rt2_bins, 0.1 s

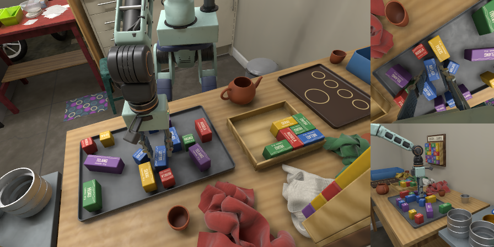R 661 -53 871, 0 0 -100, 5 -100 0, 42. Camera 982 67 1352, -65 -7 -75, -2 100 -8

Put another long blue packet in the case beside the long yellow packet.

0 128 128 126 128 128 128 176
